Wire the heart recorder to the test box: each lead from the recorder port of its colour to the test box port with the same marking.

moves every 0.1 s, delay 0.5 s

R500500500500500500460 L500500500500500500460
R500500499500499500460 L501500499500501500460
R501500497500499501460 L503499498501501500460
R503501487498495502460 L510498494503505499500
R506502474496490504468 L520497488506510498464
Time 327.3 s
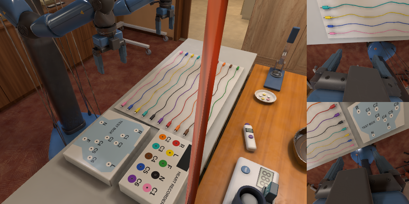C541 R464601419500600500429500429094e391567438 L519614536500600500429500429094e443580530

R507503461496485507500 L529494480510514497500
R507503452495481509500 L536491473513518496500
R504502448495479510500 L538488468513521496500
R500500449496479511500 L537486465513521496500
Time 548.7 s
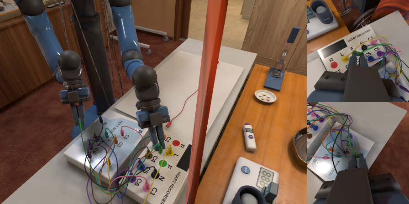C541 R436637378512582444402500479012e392637462 L508635349520582446406500466012e479614454

R499506499 L499505500
R499511498 L499511500501499501500
R499516498499499499500 L500515499
R500517499 L500517499500500500500
R500515500500500500500 L500517500
R500510501 L501512501
R500505501 L503507500
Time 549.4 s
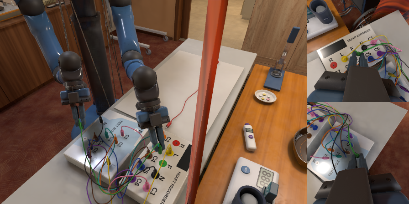C541 R435640378512582444402500479012e391638463 L508637349519582446406500466012e479615454

R500502501 L505503499
R500503500 L506501499
R500505500 L504502499
R500507500 L502505500
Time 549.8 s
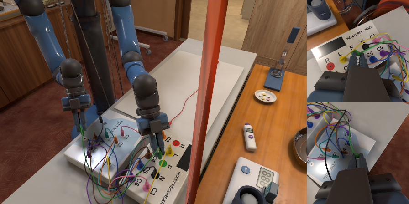C541 R435646377512582444402500479012e389641465 L508644348519582446406500466012e479617455

R500507500 L500506500
R500507501 L500507500
R500506500 L499506500
R500506500 L499506500
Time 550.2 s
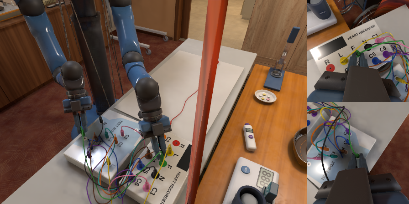C541 R435648377512582444402500479012e389641466 L510645348519582446406500466012e480616455

hold
hold
hold
R500508500 L499510500
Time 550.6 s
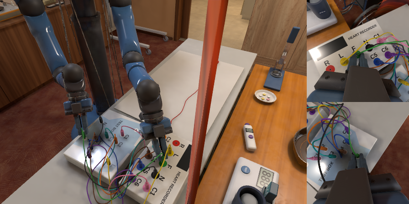C541 R435650377513581443402500479012e388642467 L510647348520582446406500466012e480616455

R500512500 L499514500
R500515500 L499516500
R500518500 L499519500
R500519500 L499521500
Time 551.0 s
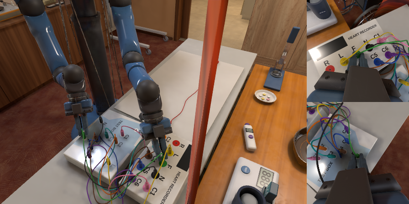C541 R435650377513581443402500479012e388642467 L510647348520581445406500466012e480617455

R500519500 L499523500
R500520500
R500519500 L499521500
R500515500 L499514500
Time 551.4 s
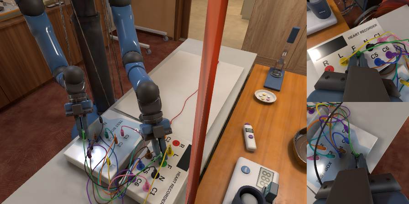C541 R435652377513580441402501479012e387643468 L510649348521580444406500466012e480618456

R500510500 L499509500
R500505500 L499505500
R500502500 L499501500
R500499501 L499499500
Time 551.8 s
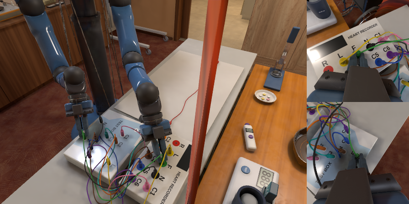C541 R435652377513579440402500479012e387644469 L510650348521580443406500466012e480618456

R500498501 L499497500
hold
hold
R500498501500500500510 L499497501500500500510
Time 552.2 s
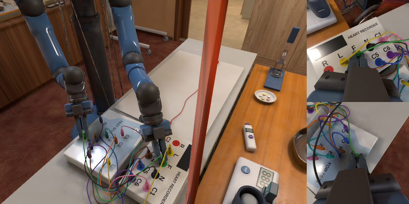C541 R435652377513581443402500479012e387643468 L510650348520582446406500466012e480618456

hold
hold
hold
hold
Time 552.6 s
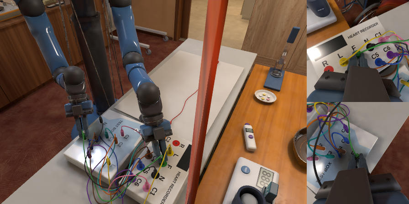C541 R435652377512582444402500479012e388643467 L510650348520582447406500466012e480617455

hold
R499499500 L500500500
R500498501 L500499501
R499492504 L499492504
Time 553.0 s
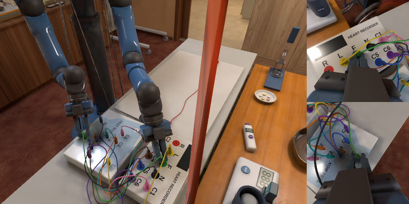C541 R436652377512582444402500479022e388642467 L510649348520582447406500466022e480616455

R498483508 L498483507
R499475509500499500500 L497474510500501499500
R501470508501498501500 L497469512501502498500
R508471500501494503521 L500466511503504496521
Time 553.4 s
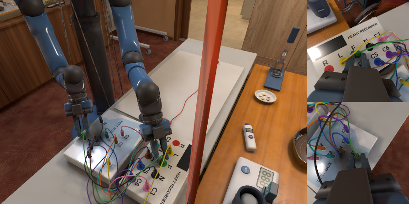C541 R435651378512582444402500479022e388642467 L510648348519582447406500466022e480617455

R519474487502489506500 L505465507506508492500
R527477476503485509500 L510466504509512489500
R531477471504482511500 L512465502512515487500
R531476471504480511500 L513463503513516485500
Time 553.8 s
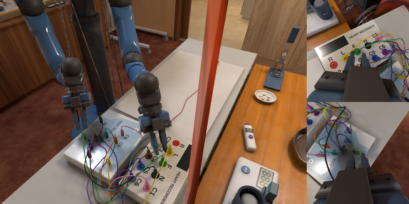C541 R436639381513582444403499476022e390640465 L509636352520582447405502468022e479618456

R528473474504479510500 L513461506513516486500
R524470479504479509500 L512460508514516487500
R521467484504479508500 L511458510514516487500
R517469489504480507500 L509461511513515489500
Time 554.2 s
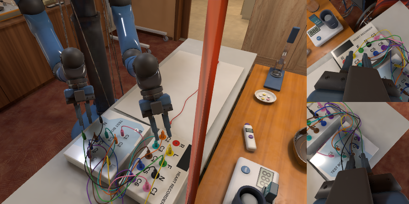C541 R446631372513586451410489457034e399624454 L513623354524585453403520485043e481608451

R512473494503483506500 L508466510511513491500
R507480497502488504500 L506476507508509494500
R503489499501493502500 L503487504505504497500
R501496499 L501495502502502499500
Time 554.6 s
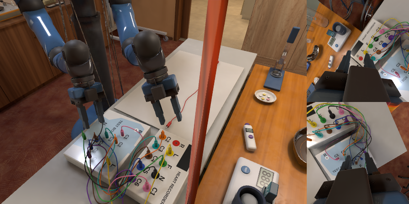C541 R458616361514592463434481427043e406598443 L519603358533588465411541519043e482592446

R500499500
R500499500500500500500 L500500500
hold
hold
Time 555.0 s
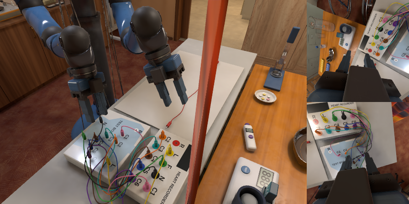C541 R460609360515594468447480417043e407580441 L521594360536589471417545533043e483582444

B500500503
B500501510
B500501521
B499502532
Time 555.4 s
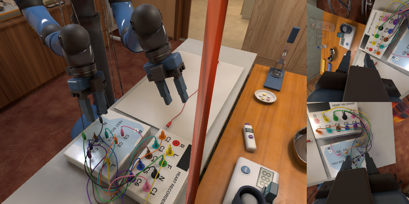C541 R461609360515594468448480417043e407579440 L521594360536589471417545534043e483582445

B499502542
B499503551
B499503559
B498504565
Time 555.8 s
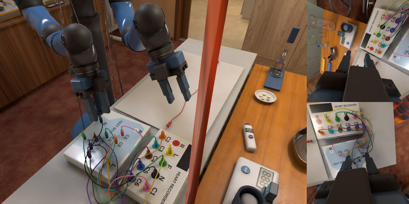C541 R468609363516594469451480415043e411579441 L529594366537589473416545530043e486582447

B498504570
B498504574
B498504577
B498504577
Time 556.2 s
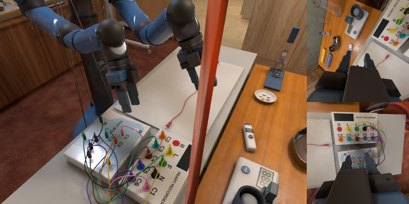C541 R499609377521594472466480408043e428579444 L558594390541589479412545516043e501582461

B498504577
B498504574
B498503569
B499503563
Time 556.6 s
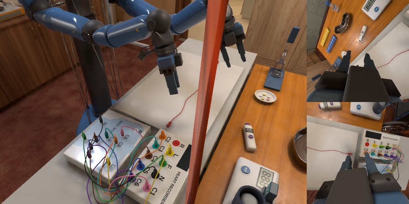C541 R536609404527594477488480403043e451579453 L591594430545589489411545495043e518582486

B499503557
B499503549
B499502540
B499501529
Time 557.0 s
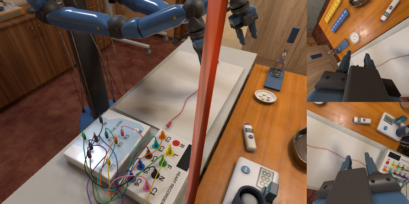C541 R562609434531594483507480402043e471579467 L610594470546589498413545478043e530582515

B499501518
B500501508
R499500499
hold
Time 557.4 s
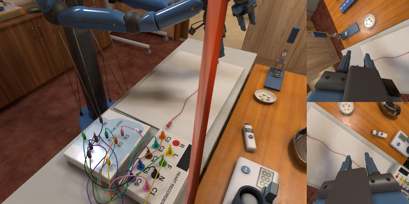C541 R578609461533594488522480405043e484579479 L620594504546589505418545464043e533582535

hold
hold
hold
R499501498499500500500 L499501501501500500500
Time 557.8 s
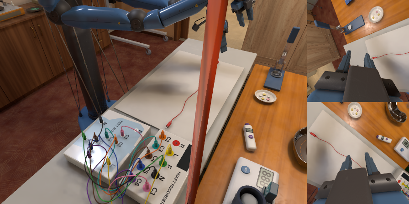C541 R581609467534594489526480405043e486579482 L621594511546589507419545462043e534582540

R497505493497499501500 L499505501502501500500
R492514482493496504500 L498516502506504501500
R488524470489494507500 L497526504511506502500
R483531461486493509500 L496534506514508502500
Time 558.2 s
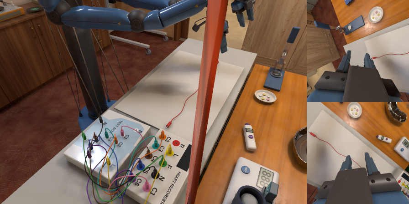C541 R581609467534594489526480405043e486579482 L622594511546589507419545462043e534582540

R477534456484491511500 L494538508517509503500
R473534454483490513500 L492539509518510503500
R470533454483490515500 L491539510518511504500
R468531456484491516500 L489539511519511504500
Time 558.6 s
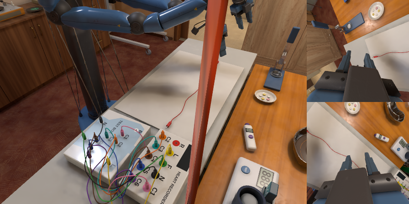C541 R577617457528594479534470411043e485584480 L621603513545588514416547473043e533587539

R465530457484491518500 L489537511519511505500
R462528458485491520500 L488536512520511506500
R459526460486491521500 L486536512520511506500
R456524462488491522500 L484535513521511506500
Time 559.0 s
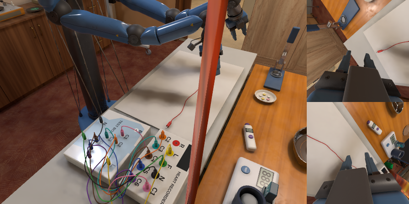C541 R565632436513590459554459426043e482597476 L617620517544584531411546500043e529599538

R454521465489492523500 L484532513521511507500
R453518467489493524500 L484530513521511508500
R453517471490494524500 L483528513520511508500
R457513476493495522500 L484525512518510507500
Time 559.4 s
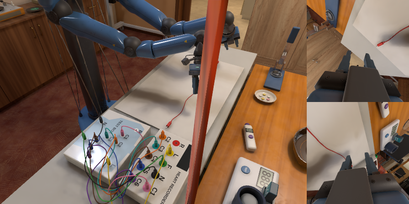C541 R550643420496582443573463442043e476610473 L612635521544577546410536525043e523611537

R465509483495496518500 L487519510515508506500
R478505490496498512500 L492511507510505504500
R490502495498499506500 L496505503
R497500499 L499502501501501500500
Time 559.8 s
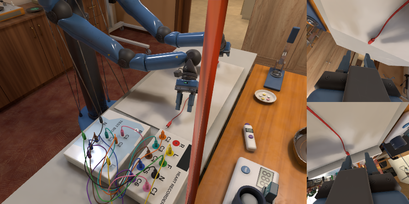C541 R529652405476567429588484456043e467624470 L605649527545565561414514548043e515623538

R499500500
hold
hold
hold
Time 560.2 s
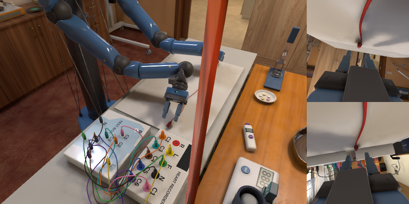C541 R519654400467557425592500460043e463629470 L601655530547558567418500557043e511628539

hold
R500503500500500500488 L500502500500499500488
R500506499 L500506500
R500511498500501500500 L501511499
R500514499 L501514500500500501500
R500512500 L500511500
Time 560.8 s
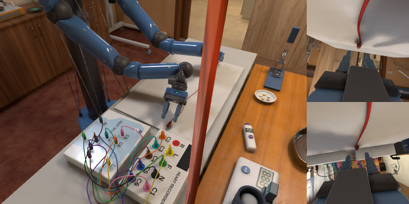C541 R519655400467557425592500460043e462630470 L601655530547557567418500557043e511629539

R500507500 L500507500
R500503500
hold
hold
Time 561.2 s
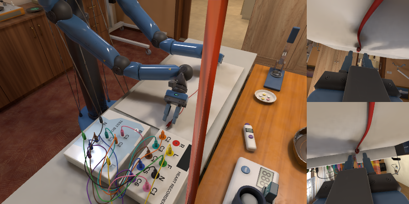C541 R519660399466557425591500459031e463629469 L602660530546558568417499556031e511628539

R500501500500500500469 L500501500500500500470
hold
hold
hold
